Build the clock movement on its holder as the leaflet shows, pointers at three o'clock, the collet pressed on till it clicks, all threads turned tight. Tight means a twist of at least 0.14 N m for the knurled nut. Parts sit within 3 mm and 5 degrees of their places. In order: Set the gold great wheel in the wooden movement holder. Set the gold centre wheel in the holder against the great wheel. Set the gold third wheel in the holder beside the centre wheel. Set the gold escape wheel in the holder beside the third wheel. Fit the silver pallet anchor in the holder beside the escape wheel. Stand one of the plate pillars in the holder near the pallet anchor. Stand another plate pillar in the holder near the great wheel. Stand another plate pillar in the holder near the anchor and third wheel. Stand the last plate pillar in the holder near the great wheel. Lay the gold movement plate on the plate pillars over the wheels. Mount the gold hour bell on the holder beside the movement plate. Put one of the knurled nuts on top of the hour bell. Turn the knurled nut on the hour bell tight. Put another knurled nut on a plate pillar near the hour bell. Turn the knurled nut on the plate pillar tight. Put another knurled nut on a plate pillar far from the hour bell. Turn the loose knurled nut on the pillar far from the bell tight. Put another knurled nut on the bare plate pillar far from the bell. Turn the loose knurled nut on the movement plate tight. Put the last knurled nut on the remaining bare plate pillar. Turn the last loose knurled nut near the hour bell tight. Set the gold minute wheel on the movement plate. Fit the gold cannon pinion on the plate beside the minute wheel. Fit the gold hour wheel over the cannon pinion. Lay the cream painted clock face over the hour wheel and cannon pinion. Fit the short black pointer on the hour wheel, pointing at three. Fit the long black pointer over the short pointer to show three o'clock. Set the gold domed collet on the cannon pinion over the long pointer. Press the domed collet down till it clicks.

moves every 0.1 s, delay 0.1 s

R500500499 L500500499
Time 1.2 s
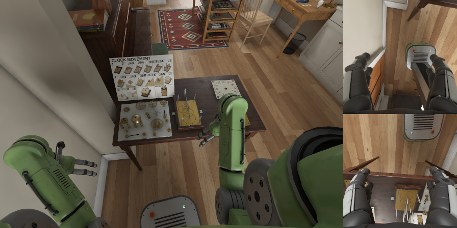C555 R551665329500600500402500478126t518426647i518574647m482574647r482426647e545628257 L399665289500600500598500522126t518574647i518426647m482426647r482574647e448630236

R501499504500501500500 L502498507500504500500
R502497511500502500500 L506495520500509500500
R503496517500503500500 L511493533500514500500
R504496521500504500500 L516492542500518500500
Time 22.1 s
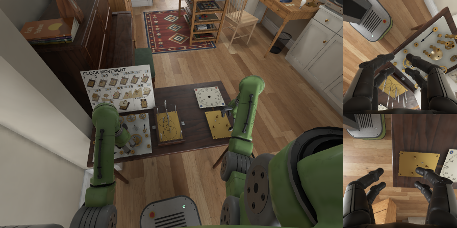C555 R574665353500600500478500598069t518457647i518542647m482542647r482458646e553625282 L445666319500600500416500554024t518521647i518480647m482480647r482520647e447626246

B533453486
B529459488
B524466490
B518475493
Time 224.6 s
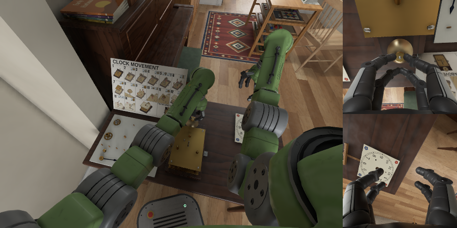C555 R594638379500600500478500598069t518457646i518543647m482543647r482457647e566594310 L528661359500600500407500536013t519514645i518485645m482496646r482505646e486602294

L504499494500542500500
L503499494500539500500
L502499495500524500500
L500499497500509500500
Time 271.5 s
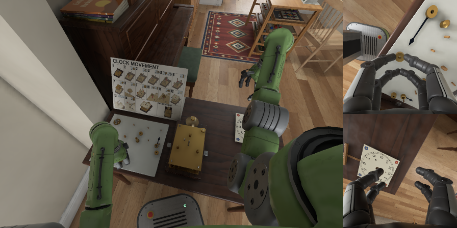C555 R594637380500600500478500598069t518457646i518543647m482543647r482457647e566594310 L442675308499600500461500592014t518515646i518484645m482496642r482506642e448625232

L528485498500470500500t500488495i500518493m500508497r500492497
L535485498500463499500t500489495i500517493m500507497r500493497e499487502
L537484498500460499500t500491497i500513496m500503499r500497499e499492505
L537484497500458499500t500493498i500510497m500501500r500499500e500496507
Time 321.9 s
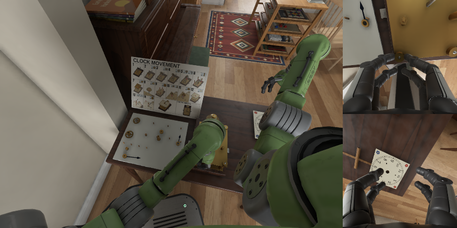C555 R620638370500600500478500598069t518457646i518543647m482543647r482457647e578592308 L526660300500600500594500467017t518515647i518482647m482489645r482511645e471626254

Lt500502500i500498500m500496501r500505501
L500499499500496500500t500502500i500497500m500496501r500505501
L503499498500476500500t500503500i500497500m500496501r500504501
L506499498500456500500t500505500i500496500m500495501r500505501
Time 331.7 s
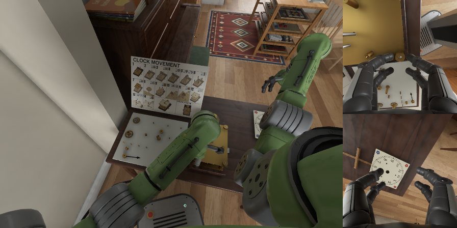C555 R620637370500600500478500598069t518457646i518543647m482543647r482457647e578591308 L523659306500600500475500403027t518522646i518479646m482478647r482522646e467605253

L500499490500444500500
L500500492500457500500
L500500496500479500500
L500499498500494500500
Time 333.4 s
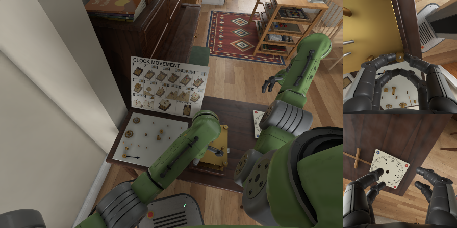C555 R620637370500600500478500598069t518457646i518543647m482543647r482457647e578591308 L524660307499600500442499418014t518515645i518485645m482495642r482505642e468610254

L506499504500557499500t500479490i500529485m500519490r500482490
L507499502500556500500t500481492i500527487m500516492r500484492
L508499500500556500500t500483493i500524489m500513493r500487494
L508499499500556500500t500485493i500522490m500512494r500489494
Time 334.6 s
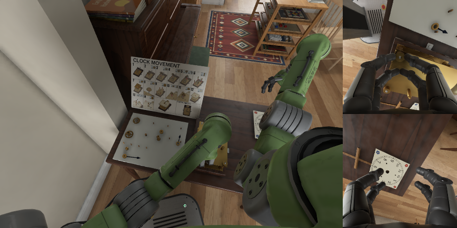C555 R620637370500600500478500598069t518457646i518543647m482543647r482457647e578592307 L532660305500600500500500600016t518516646i518484646m482493643r482507643e475619257

L496499491500557500500t500491497i500513495m500503499r500496499
L495499492500556500500t500489496i500516494m500507498r500493497
L493500493500556500500m500506498
L492499494500557500500t500491496i500514494m500504498r500496497
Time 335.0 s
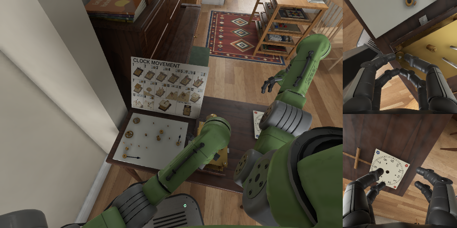C555 R620638370500600500478500598069t518457646i518543647m482543647r482457647e578592307 L530660301500600500575500566016t518515646i518484646m482494643r482506644e473622255

L491499496500557500500t500493497i500512496m500501499r500499499
L491500498500556500500t500494498i500510497m500499500r500501500
L492500499500552500500t500493497i500511496m500501500r500499499
L494499499500533500500t500491497i500513495m500503499r500496499
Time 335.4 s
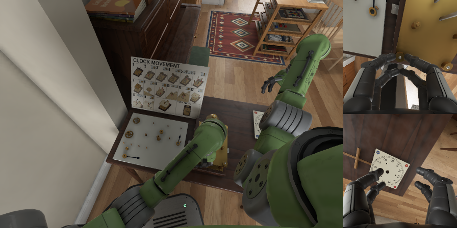C555 R620637370500600500478500598069t518457646i518543647m482543647r482457647e578592307 L527660300501600500599499488016t519516646i518484646m482493643r482508643e471626254

L497499499500512500500r500496498
Lt500490496i500514494m500504498r500495498
Lt500491497i500513495m500503499r500497499e499487499
Lt500492497i501512496m500502499r500498499e499487499
Le499487499
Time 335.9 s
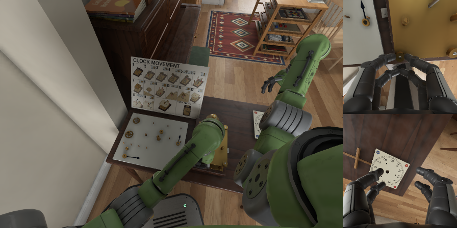C555 R620637370500600500478500598069t518457646i518543647m482543647r482457647e578592307 L526660300500600500595500469016t519516646i518484646m482493643r482507643e471626254

Li501511496m500501499r500499499e499487499
Lt500493497i501510496m500501500r500499500
Li501510496
Li501511496
Lt499492497i501512496m500502499r500498499
Lt499491497i501512496m500503499r500497499
Lt500496498i501506498m500501499r500499499
L499498499t501500500i500500499m500499500r500501500
Lt501501500i500499500
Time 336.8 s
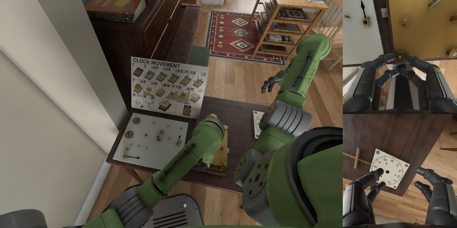C555 R620638370500600500478500598069t518457646i518543647m482543647r482457647e578592307 L526660300500600500595500469017t518516646i518484646m482493643r482507643e471626254

Lt500501500i500499500m500498500r500502500
L501498499500487500500t500502500i500498500m500497500r500503500
L505499498500464500500t500503500i500497500m500497501
L508500498500447500500t500504500i500496500m500491502r500509502
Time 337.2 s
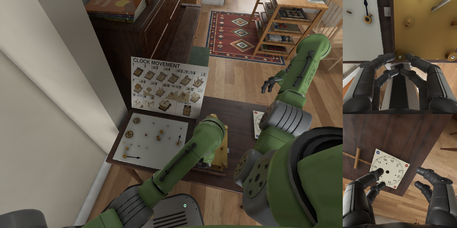C555 R620637370500600500478500598069t518457646i518543647m482543647r482457647e578592307 L526660300500600500599500484021t519519647i518482646m482491643r482510643e471625254

L508500500500442500500t500502500m500490502r500510502
L507499503500442500500m500491502r500509502
L506499504500442500500
L505499506501442500500m500497501r500503501
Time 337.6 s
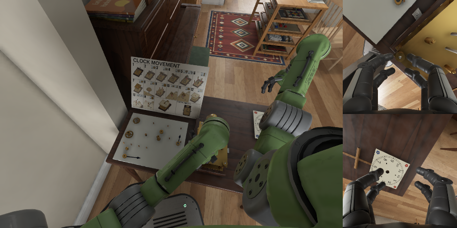C555 R620637370500600500478500598069t518457646i518543647m482543647r482457647e578592308 L530660301500600499577500564027t519522647i518478646m482481646r482520646e472620255

L504499507501442500500
L502499507500442500500
L500499507500442500500m500499500
L498499507501442500500
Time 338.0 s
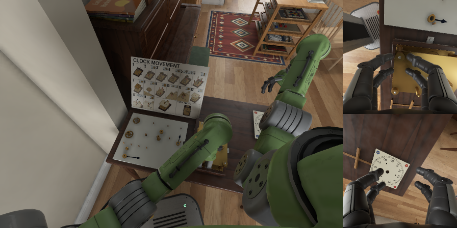C555 R620637370500600500478500598069t518457646i518543647m482543647r482457647e578592307 L532660305500600500501500600028t519522647i518478646m482479646r482521646e474614256

L496499507501441500500
L494500506500441499500
L492500505500442499500
L491499504500442500500e497495501
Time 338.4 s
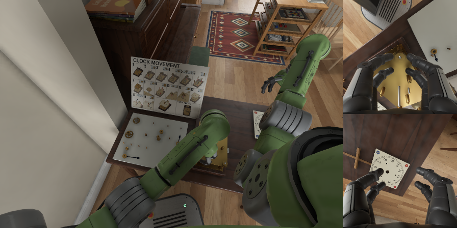C555 R620638370500600500478500598069t518457646i518543647m482543647r482457647e578592307 L530660308500600500423500564028t519522647i518478646m482478646r482521646e473609257

L491499502500442500500e497500500
L491500499500442500500e496503499
L491500498500442500500e496504498
L491499496500441500500
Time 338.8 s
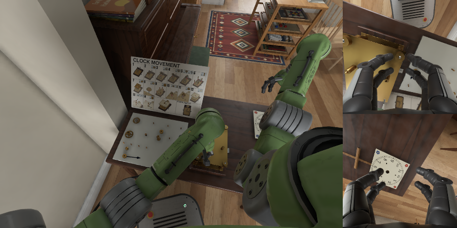C555 R620637370500600500478500598069t518457646i518543647m482543647r482457647e578591307 L526660309500600500402500483028t519522647i518478646m482478646r482521646e471608257

L492499494500441500500
L493500492500442500500
L494500491500442500500
L496499491500442500500
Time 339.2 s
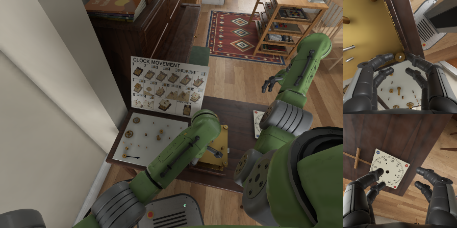C555 R620637370500600500478500598069t518457646i518543647m482543647r482457647e578591308 L523659307500600500450500413028t519522647i518478646m482478646r482521646e468605254

L498499490500442500500
L500500490500441500500
L502500491500441500500
L502499493500455500500
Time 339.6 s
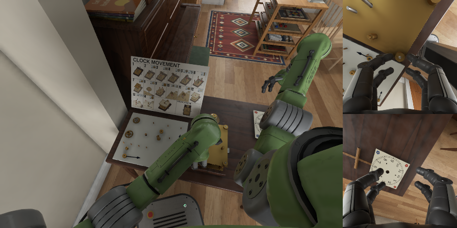C555 R620637370500600500478500598069t518457646i518543647m482543647r482457647e578591308 L523659303500600500535500406028t519522647i518478646m482478646r482521646e466606251

L500499496500478500500
L499500498
hold
hold
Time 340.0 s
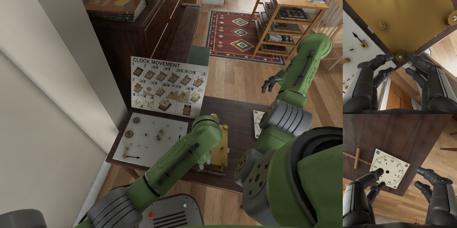C555 R620637370500600500478500598069t518457646i518543647m482543647r482457647e578591308 L524659302500600500562500421028t519522647i518478646m482478646r482521646e466607251

Lt499495500i500505500m500504500r500496500
hold
Lt500495500i500505500m500504500r500496500
Li500505500m500504500r500496500
Lt500500499i500505500m500504500r500496500
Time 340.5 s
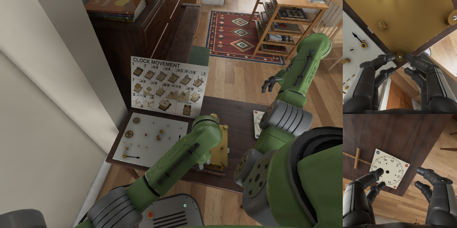C555 R620637370500600500478500598069t518457646i518543647m482543647r482457647e578591308 L524659302500600500561500421019t518517647i518483647m482482646r482518646e466607251

Li500500499m500504500r500496500
Li500499499m500504500r500496500
Lm500504500r500496500
Lt500501500m500504500r500496500
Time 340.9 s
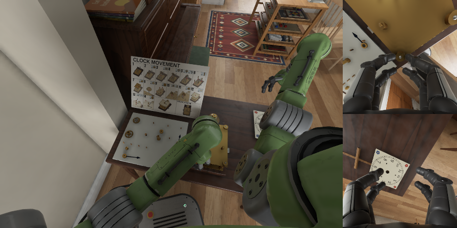C555 R620637370500600500478500598069t518457646i518543647m482543647r482457647e578591308 L524659302500600500561500421019t518518646i518483646m482486646r482513646e466607251

Lm500504500r500496500
Lm500504500r500495500
Li500499500m500504500r500495500
Lm500504500r500496500
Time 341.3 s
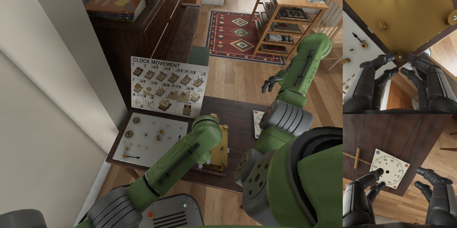C555 R620637370500600500478500598069t518457646i518543647m482543647r482457647e578591308 L524659302500600500561500421021t518519646i518482646m482491646r482508646e466607251

Lt500494498i500509497m500508496r500492496
Lt500480492i500528487m500526484r500474484
Lt500500501i500500501m500502499r500498499
Lt500488495i500518492m500519490r500480489
Lt500476487i500534480m500535476r500465475
Lt500468480i500543469m500543464r500457463
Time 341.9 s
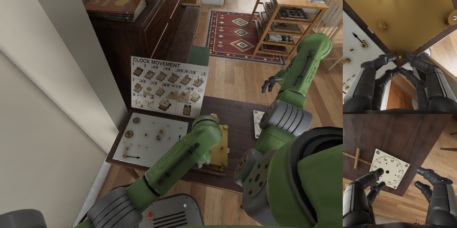C555 R620637370500600500478500598069t518457646i518543647m482543647r482457647e578591308 L524659302500600500561500421016t518517646i518485646m482494646r482505646e466607251

Lt500469481i500542470r500457464
L499499501500512500500i500543470
L498499504500533500500t500470482
L497499506500549500500
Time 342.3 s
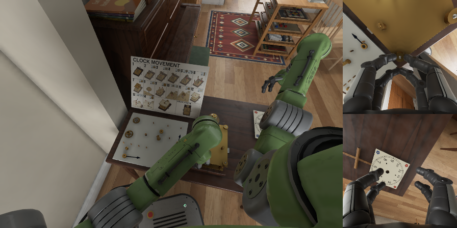C555 R620637370500600500478500598069t518457646i518543647m482543647r482457647e578591308 L523660302500600500556500417013t518515645i518485645m482495645r482504645e466607251

L498499507500554500500
L500499507500554500500
L502499507500554500500
L503499506500555500500
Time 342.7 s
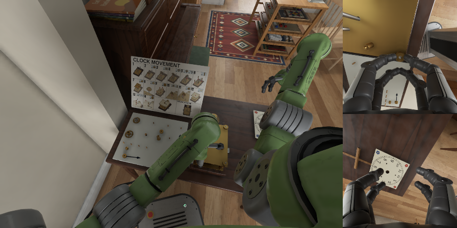C555 R620637370500600500478500598069t518457646i518543647m482543647r482457647e578591307 L523660305499600500483500401013t518515645i518485645m482495645r482504645e468610253

L505499505500555499500
L506499504500554499500
L507499503500554500500
L508499501500554500500
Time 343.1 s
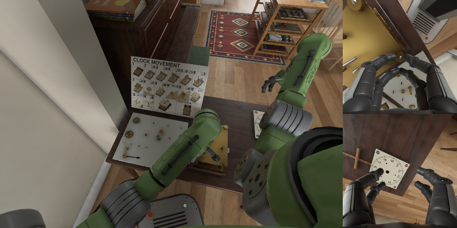C555 R620637370500600500478500598069t518457646i518543647m482543647r482457647e578591307 L525660308500600500417500445013t518515645i518486645m482495645r482504645e470613256

L508499500500554500500
L508499498500555500500
L507499496500554500500
L507499495500554499500
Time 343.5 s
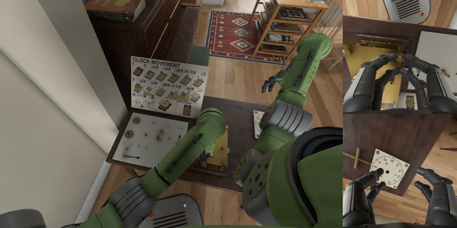C555 R620637370500600500478500598069t518457646i518543647m482543647r482457647e578591307 L528660309499600500403499523013t518515645i518486645m482495645r482504645e474616258

L506499493500554499500
L504499494500542500500
L501499496500521500500
L500499498
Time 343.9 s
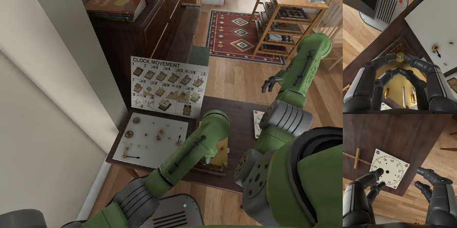C555 R620637370500600500478500598069t518457646i518543647m482543647r482457647e578591307 L531660307500600500444500583013t518515645i518486645m482495645r482504645e475619258

hold
hold
L500499496501519500500e500496498
L501499493501538500500e501498497
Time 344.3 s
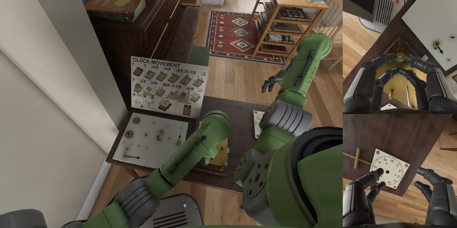C555 R620637370500600500478500598069t518457646i518543647m482543647r482457647e578591307 L531660307500600500448500585013t518515645i518486645m482495645r482504645e475619258

Re501501501 L501499492500546500500e500499497
L500499492500547500500
L498499492500547500500
L497499493500543500500
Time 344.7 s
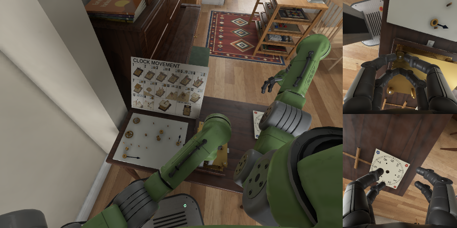C555 R620638370500600500478500598069t518457646i518543647m482543647r482457647e578592308 L532661304500600500508500600013t518515645i518485645m482495645r482504645e475620257

L498499495500527500500
L499499498500510500500
hold
hold
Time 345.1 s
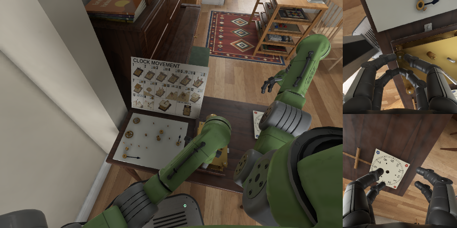C555 R620638370500600500478500598069t518457646i518543647m482543647r482457647e578592308 L531661302500600500548500588013t518515645i518485645m482495645r482504645e474622256

L498499497500513500500e500498499
L497499496500527500500
L496499495501532500500
L496499496501532500500
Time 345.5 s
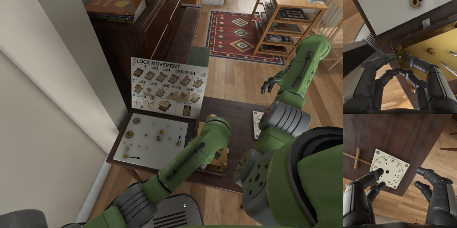C555 R620638370500600500478500598069t518457646i518543647m482543647r482457647e578593307 L531661302500600500564500577013t518515645i518485645m482495645r482504645e473622256

L495499497500532500500
L495499497500530500500
L497499498500519500500
L499499499500507500500
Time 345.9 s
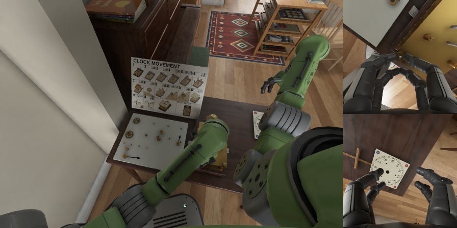C555 R620638370500600500478500598069t518457646i518543647m482543647r482457647e578593308 L529661301500600500591500541013t519515645i518485645m482495645r482504645e472625255

hold
hold
L499498499t500484493i500525488m500525486r500475485
Lt500499500i500501500m500501500r500499500
Lt500501500i500499500m500499500r500501500
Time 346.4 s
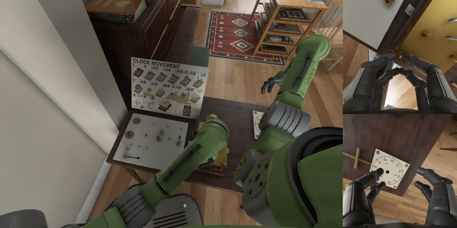C555 R620638370500600500478500598069t518457646i518543647m482543647r482457647e578593308 L529661300500600500594500535014t520515645i518485645m482495646r482504646e472625255

Lt499501499i500499499m500499499r500501499
L499499499t500501499i500499499m500499499r500501499
Lt500502500i500499500m500498500r500501500
Lt500508501i500494501m500490501r500510501
L500498499i500494501m500487501r500514501
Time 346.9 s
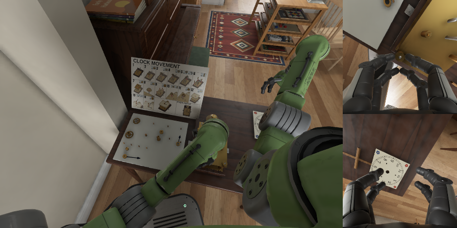C555 R620638370500600500478500598069t518457646i518543647m482543647r482457647e578593307 L529661300500600500594500535021t519519645i518481646m482491646r482508646e472625255

L500492499t499504501m500489501r500513501
L499486499t499500501i500499500m500493500r500508500
L499482499t500498501
L498482500500498500500t500498500i500501500
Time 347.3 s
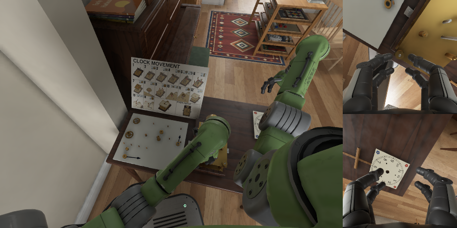C555 R620638370500600500478500598069t518457646i518543647m482543647r482457647e578593307 L529657300500600500594500535032t518524646i518477646m482479647r482522647e473622255

L494490506500487500500
L490501514500473500500
L486504521500463500500
L484502525500457500500
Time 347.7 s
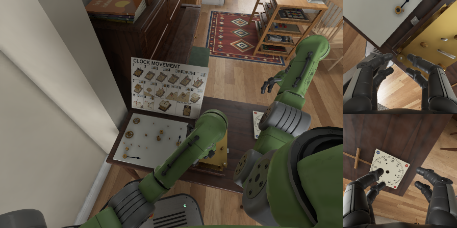C555 R620638370500600500478500598069t518457646i518543647m482543647r482457647e578593308 L526654305500600500581500559029t519522646i518477646m482478646r482522646e472618256

L482502526500455500500
L481504526501455500500
L480507526501456500500
L479510527501456500500
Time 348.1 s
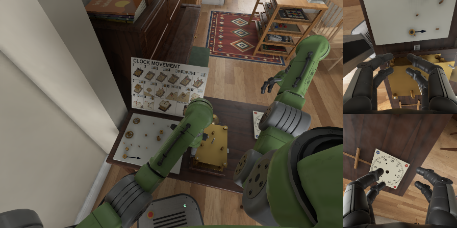C555 R620638370500600500478500598069t518457646i518543647m482543647r482457647e578593307 L519656317500600500526500597029t519522646i518477646m482478646r482522646e470616260

L478512527501456500500
L477512527500456500500
L475512527500455500500
L474513527501455500500
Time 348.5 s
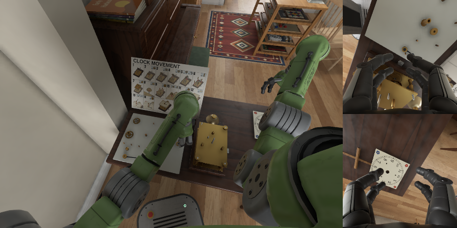C555 R620638370500600500478500598069t518457646i518543647m482543647r482457647e578593307 L509661329500600499461501592029t519522646i518477646m482478646r482522646e468615265

L473513526501455500500
L472512525501455500500
L472512524501455500500
L472512523501455500500
